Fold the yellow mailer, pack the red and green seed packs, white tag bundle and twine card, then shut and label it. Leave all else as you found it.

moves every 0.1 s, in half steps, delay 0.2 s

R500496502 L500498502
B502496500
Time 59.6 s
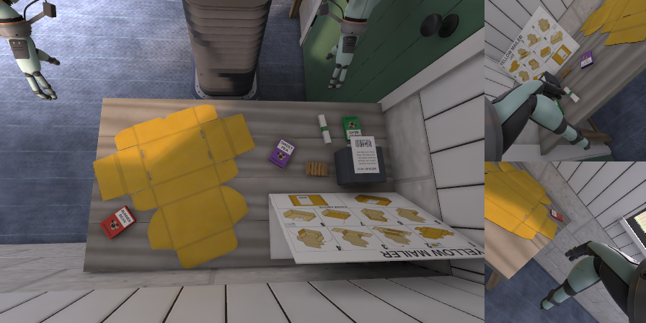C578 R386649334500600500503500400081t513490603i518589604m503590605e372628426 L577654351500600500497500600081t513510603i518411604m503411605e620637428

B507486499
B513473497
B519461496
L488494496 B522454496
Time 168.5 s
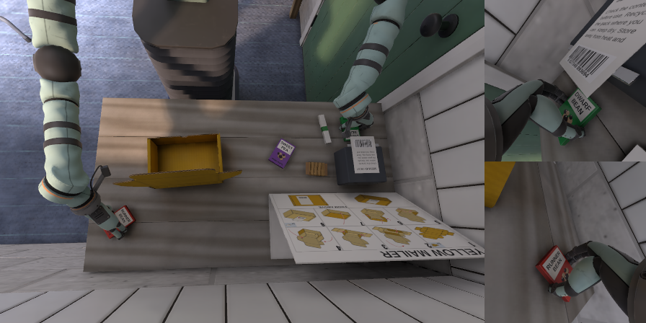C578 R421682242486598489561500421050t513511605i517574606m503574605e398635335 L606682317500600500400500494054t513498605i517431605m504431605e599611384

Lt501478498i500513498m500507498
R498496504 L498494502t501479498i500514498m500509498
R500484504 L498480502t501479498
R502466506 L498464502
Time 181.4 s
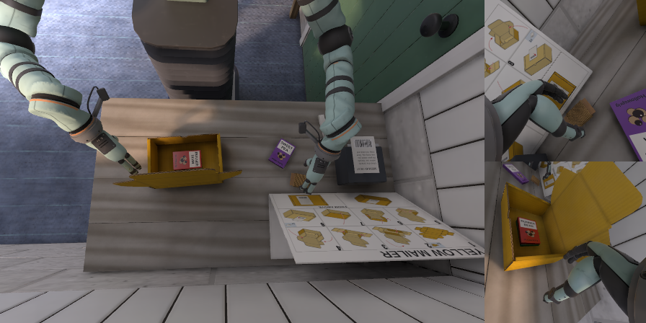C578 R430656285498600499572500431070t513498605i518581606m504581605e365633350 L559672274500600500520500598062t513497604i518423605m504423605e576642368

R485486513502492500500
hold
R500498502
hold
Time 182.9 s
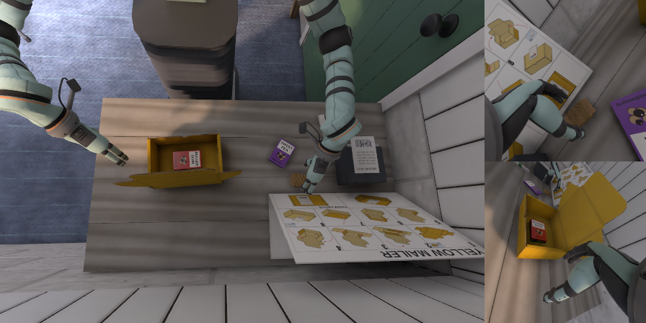C578 R426653288499600500578500437070t513498605i518581606m504581605e360631353 L559675274500600500520500598062t513498604i518423606m504423605e576642368

L500526502
L498512502
hold
hold
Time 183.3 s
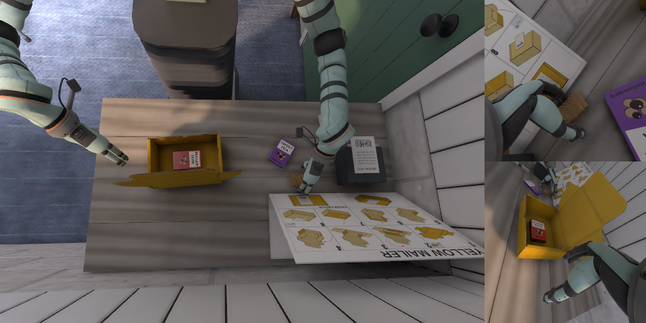C578 R426653288499600500578500437070t513498605i518581606m504581605e360631353 L560681274500600500520500598062t513498604i518423606m504423605e573645369

Lt500496500i500502500m500503500
Lt500494500i500504500m500505500
Li500504500
Lt500495500i500504500m500505500
Lt500495500i500504500m500505500
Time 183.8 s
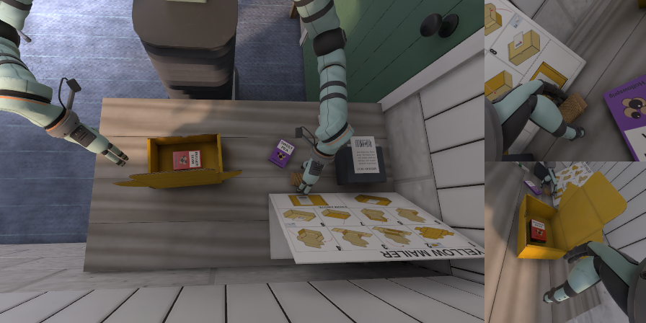C578 R426653288499600500578500437070t513498605i518581606m504581605e360631353 L559681274500600500520500598055t513494604i518426605m504426605e573645369

Lt500495500i500504500m500505500
Lt500495500i500504500m500505500
Li500505500m500505500
Lt499501500i500505500m500501500
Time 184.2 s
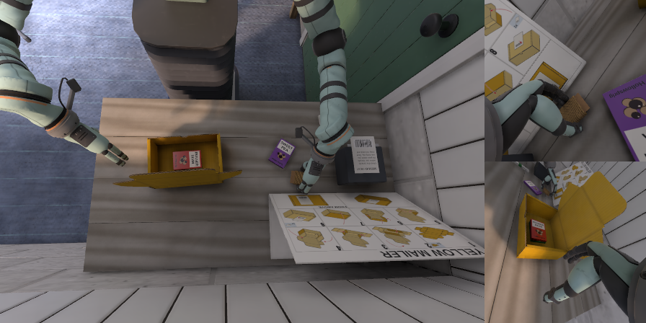C578 R426653288499600500578500437070t513498605i518581606m504581605e360631353 L559681274500600500520500598045t513489604i518430605m504432605e573645369

Li500505500
Lt500495500i500502500m500502500
Lt501485498i500506499m500505499
Lt502477496i500510498m500507498
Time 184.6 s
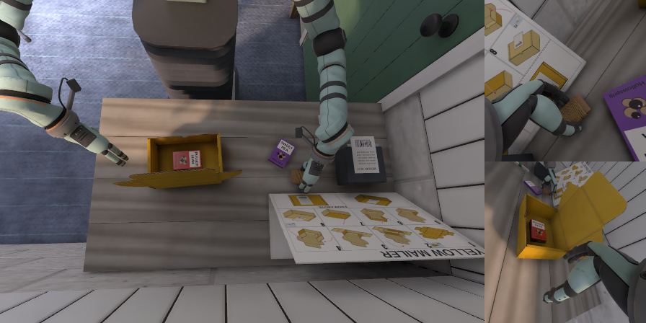C578 R426653288499600500578500437070t513498605i518581606m504581605e360631353 L559681274500600500520500598043t513490604i518435606m504433605e573645369

Li500512498m500507498
L500494502t502478495i499514497m500509498
L500482504
L500466506
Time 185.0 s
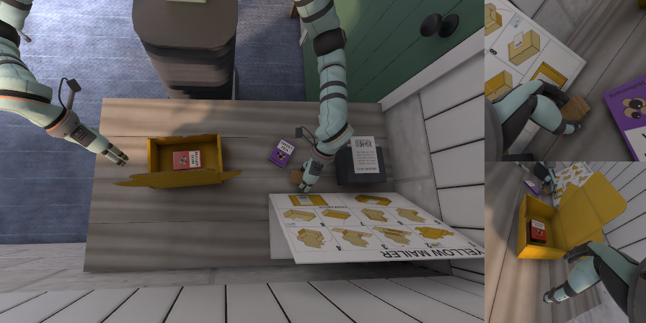C578 R426653288499600500578500437070t513498605i518581606m504581605e360631353 L559681274500600500520500598040t513487604i518434605m504434605e573645369

L500450508i500513498
L500442508
L500458506
L500478504
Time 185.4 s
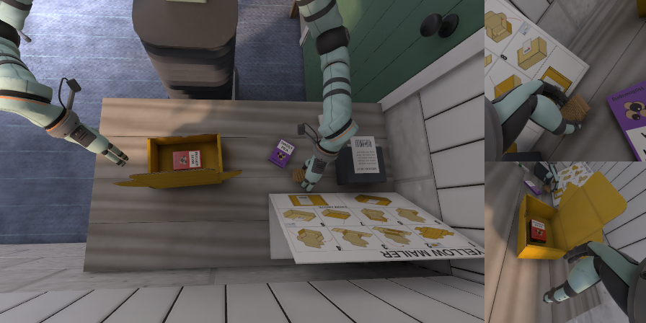C578 R426653288499600500578500437070t513498605i518581606m504581605e360631353 L560673275500600500520500598039t513487604i517435605m504434605e576642369

L500490502
hold
hold
hold
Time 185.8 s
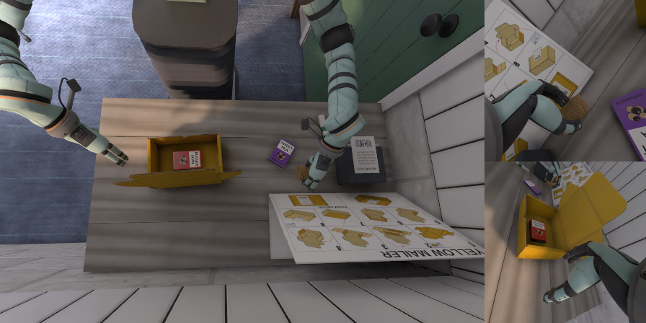C578 R426653288499600500578500437070t513498605i518581606m504581605e360631353 L560669276500600500520500598039t514486604i518434605m504434605e577641369

L486462499500496500500
L470432498500494500500
L442448510500492500500
L417474525500492500500e479514491
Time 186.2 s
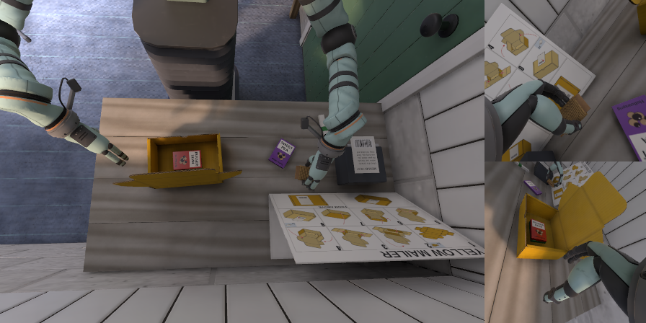C578 R426653288499600500578500437070t513498605i518581606m504581605e360631353 L557662275500600500517500598039t514486604i518434605m504434605e578639366

L408484534500492500500e471522492
L408488536500492500500e471520490
L408492536500494500500e467520484
L408492534500494500500
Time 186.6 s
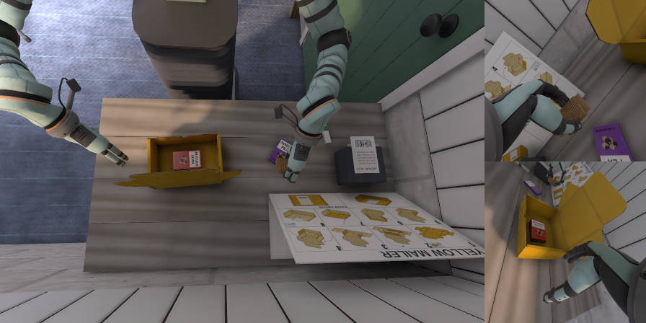C578 R426653288499600500578500437070t513498605i518581606m504581605e360631353 L537658282500600500511500599039t514486604i518434605m504434605e573642365

L406490532500492502500t500479495
L406490530502492502500
L405492524502494500500
L405494518500494500500
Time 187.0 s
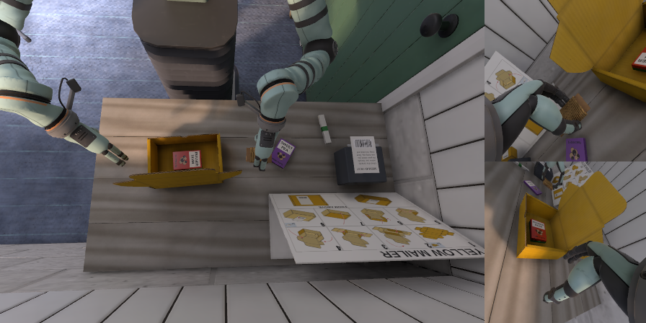C578 R426653288499600500578500437070t513498605i518581606m504581605e360631353 L516657288500600500505500600039t513486604i518434605m504434605e563647360

L402496508500492502500
L402498500500492500500
L403500494500494500500
L405504490500492502500
